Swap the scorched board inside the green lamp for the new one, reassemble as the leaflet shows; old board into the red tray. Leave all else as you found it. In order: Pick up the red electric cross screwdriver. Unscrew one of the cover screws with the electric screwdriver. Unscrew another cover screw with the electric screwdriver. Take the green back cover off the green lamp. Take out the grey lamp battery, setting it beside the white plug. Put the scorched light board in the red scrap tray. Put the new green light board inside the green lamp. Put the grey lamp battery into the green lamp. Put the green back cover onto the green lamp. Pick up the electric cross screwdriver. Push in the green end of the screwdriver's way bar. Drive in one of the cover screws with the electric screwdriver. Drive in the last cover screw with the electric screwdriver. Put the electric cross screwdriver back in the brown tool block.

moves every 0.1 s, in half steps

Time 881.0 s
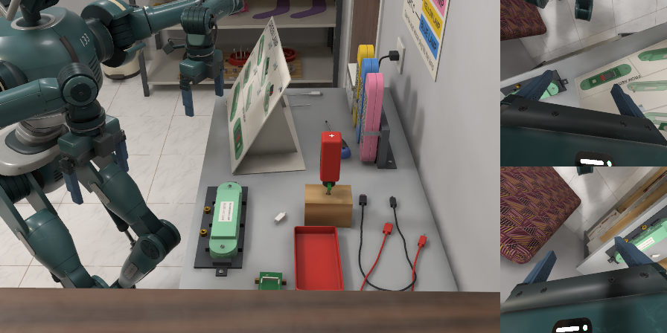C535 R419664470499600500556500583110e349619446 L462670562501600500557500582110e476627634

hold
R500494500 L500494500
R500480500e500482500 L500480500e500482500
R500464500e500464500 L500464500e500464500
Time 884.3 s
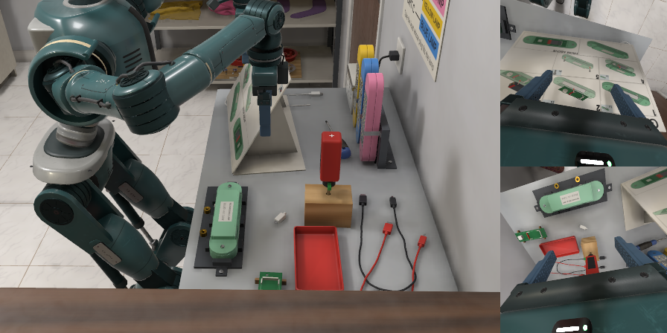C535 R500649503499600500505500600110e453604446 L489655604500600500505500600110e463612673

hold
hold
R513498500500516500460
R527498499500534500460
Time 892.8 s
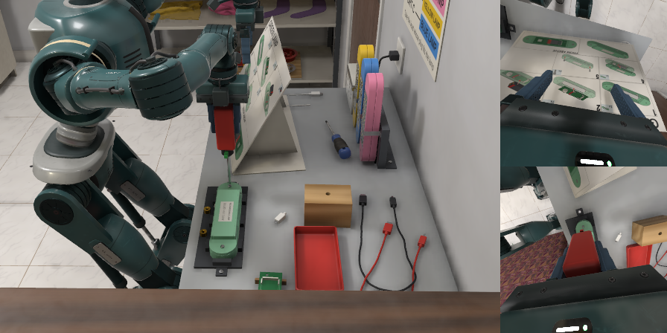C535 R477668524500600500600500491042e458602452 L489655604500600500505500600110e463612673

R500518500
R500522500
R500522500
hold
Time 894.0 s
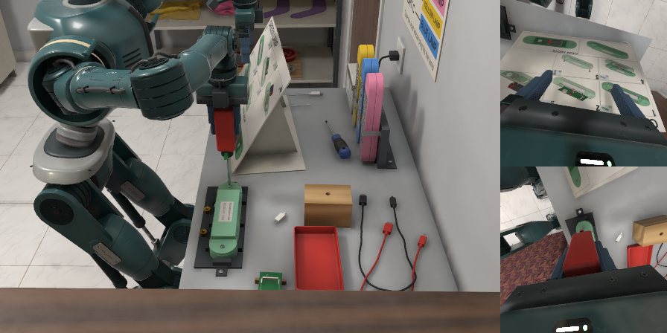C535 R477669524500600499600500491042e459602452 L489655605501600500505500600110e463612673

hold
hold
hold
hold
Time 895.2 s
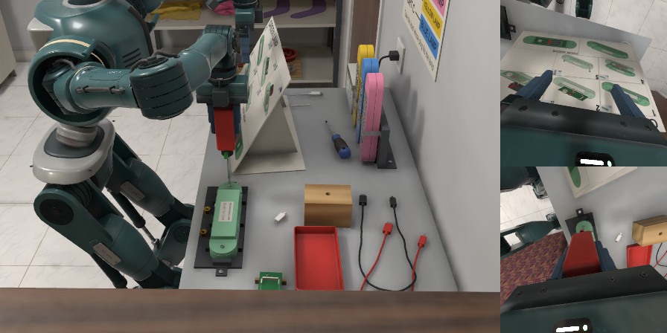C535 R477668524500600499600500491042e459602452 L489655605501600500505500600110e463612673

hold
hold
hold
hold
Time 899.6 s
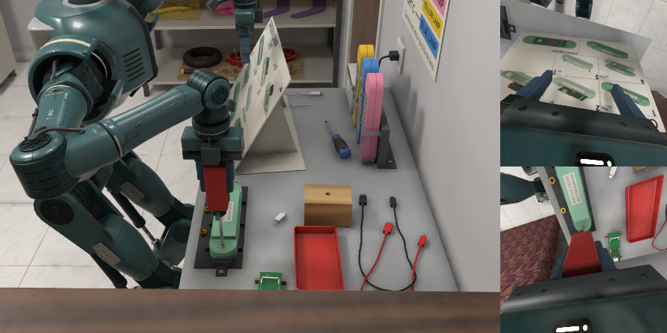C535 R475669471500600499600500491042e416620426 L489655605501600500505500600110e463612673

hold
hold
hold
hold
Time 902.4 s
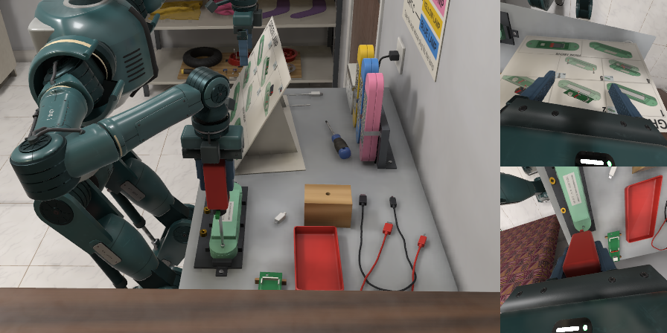C535 R475668471500600499600500491042e415621426 L488656602501600500510500600101e465613670

R504468502e504484502 L477522416500536500500
R521468511e525474506 L474526409500540500500
R545476521e548466513 L474528403500542500500
R568478531 L473530401498544501500
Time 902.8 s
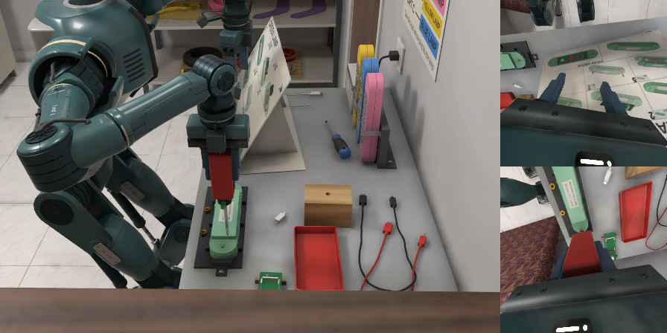C535 R480662473500600500600500491042e421616427 L483662581501600501540499592066e477613655

R583472537 L473530401498544501500
R590472543 L473528404500542500500
R594474545 L472528403500542500500e531506404
R596480544 L473528401497544500500e523508403
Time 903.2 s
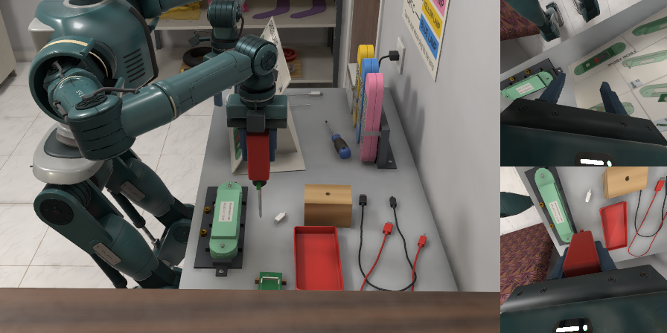C535 R499657481499600500600501491042e439607436 L477668560500600501567499574066e485615633

R597484546 L473530401497544500500e516512401
R599492544 L477532403498544501500
R598498543 L481536405500544500500
R591502541 L491544408499544498500
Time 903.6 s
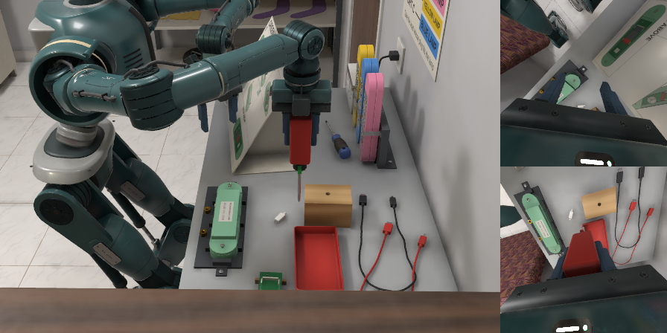C535 R517655489499600500600501491042e457604449 L472673542500600501586500552066e487618611

R578502538500500497500 L502552412497544500500
R559500527 L513560416497544500500
R541498516 L519564424499544498500
R521498507 L519560431499540498500
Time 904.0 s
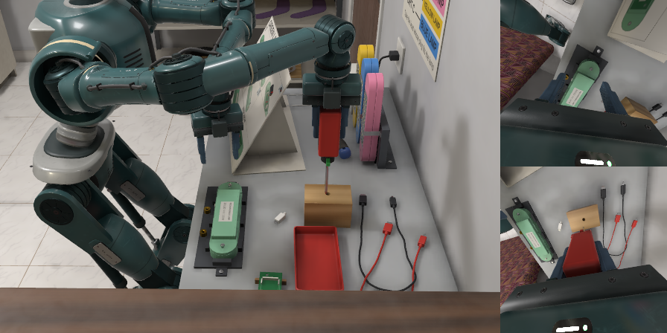C535 R533656496500600500600500491042e467605461 L473687521500600501599500517066e484626594

Re503494508 L518554440499534498500
R500498500 L515542455497526500500
L512528470497516500500
L507514487499508498500
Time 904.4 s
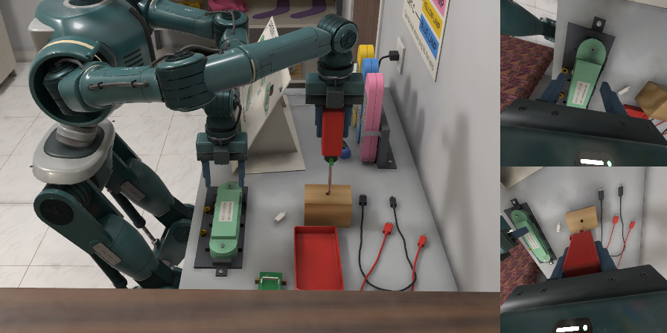C535 R534656497501600500600499491042e467604462 L476696511500600500600500497066e480632584

hold
L503500500500500500500
hold
hold
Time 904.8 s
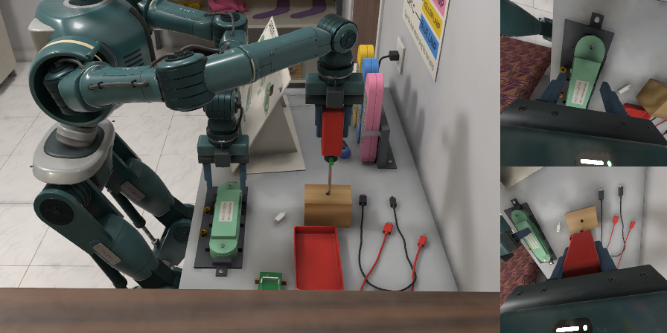C535 R534656497500600500600500491042e467604462 L477696510500600500600500496066e480632584

hold
R500506516 L502514506
R500514528 L505528509e502506506
R500524526 L505534509
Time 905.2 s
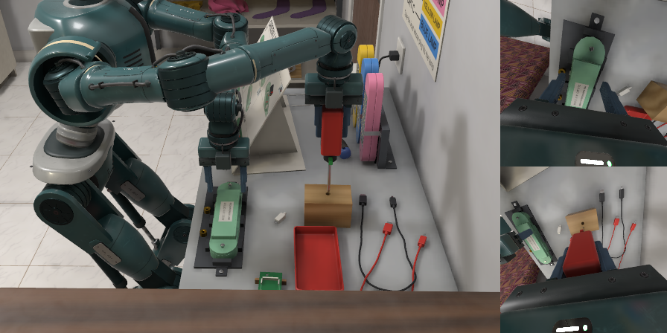C535 R534658500500600500600500491042e468604463 L477699511500600500600500496066e480633584

R501532512 L505532506
R501546502 L501530502
R500554500 L500524500500500500460
R500554500 L498514501500500500460
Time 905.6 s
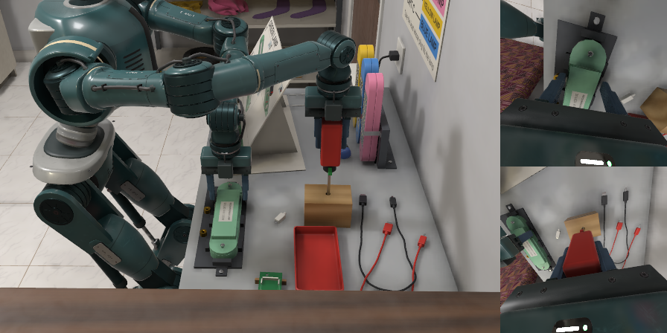C535 R534666501500600500600500491042e469609463 L478705512500600500600500496066e480636585

R500546500 L500504500499500498460
R500534500 L500500500499500498460
R500522500 L500500500500500500490
R500510500 L500500500500500500490
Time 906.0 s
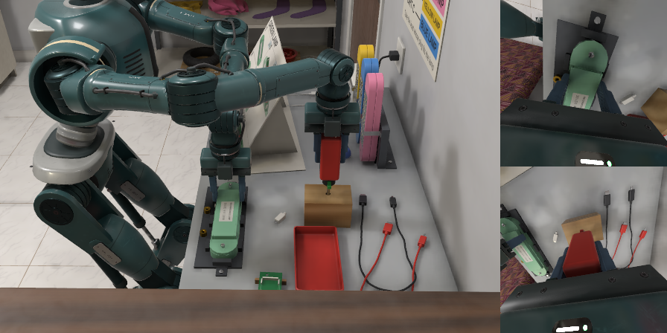C535 R534675501500600500600500491042e470612462 L478706512500600500600500496052e480636585

L500498500500500500490
L500496500
L500492500
L500490500
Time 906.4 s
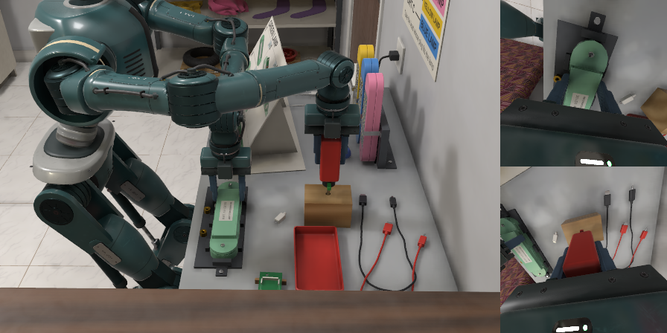C535 R534676501500600500600500491042e470613462 L478706512500600500600500496052e480636585

L500488500
L500492500
hold
hold
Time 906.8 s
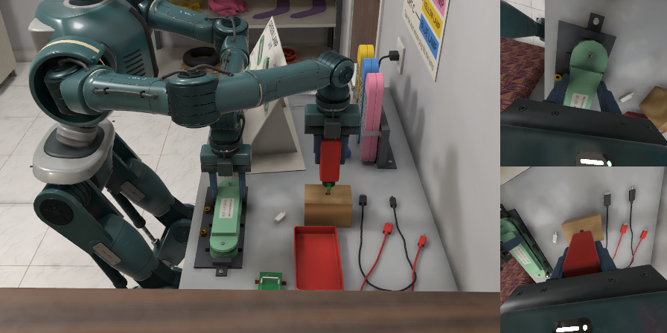C535 R534676501500600500600500491042e470613462 L478704512500600500600500496052e480635585

R500500500500500500524 L500490500
L500480500
L500472500
R499502496 L497470502
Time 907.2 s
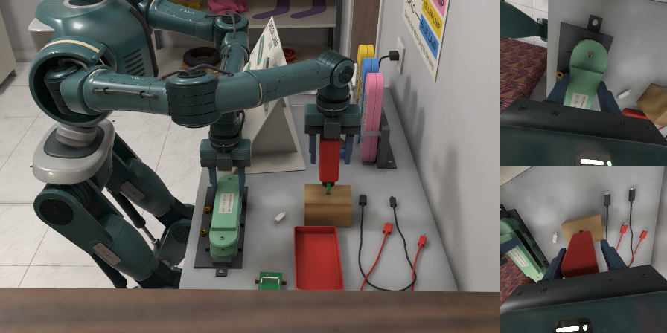C535 R534676501500600500600500491066e470613462 L478699512500600500600500496052e481633585

R498498478 L491466517
R495494455 L486466537
R491490431 L478456556
R483488417e462492451 L473448569e521462565
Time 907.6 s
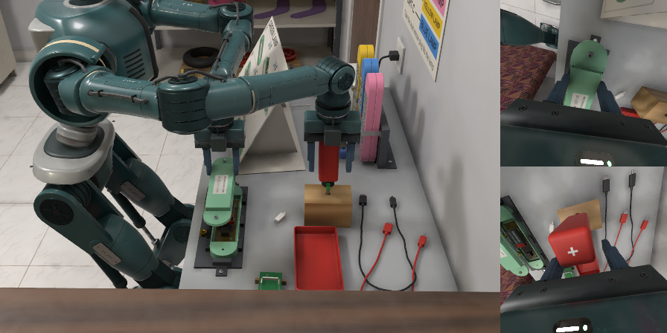C535 R533674490500600500600500491066e466613457 L474691521501600499600499496052e484629593

R457492419e450492440 L476442583
R431498435500498500476e435494431 L485442591
R412510465 L498446594
R404520494 L510450597501502502500
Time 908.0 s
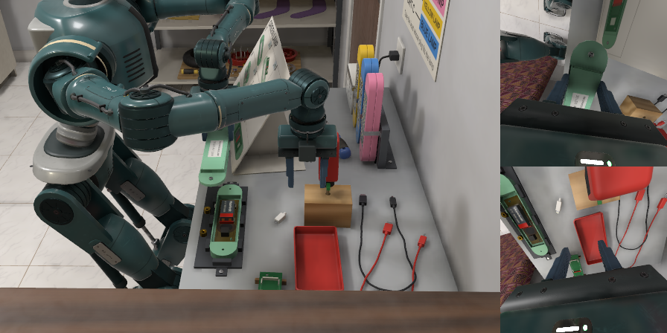C535 R517675479501600500600499492048e453611444 L472679540501600499600499495052e487621610

R406532520498498501500 L520454599
R414540540 L525456600
R416548549500498503500 L527456601
R420550550501498502500 L525456600e474478602
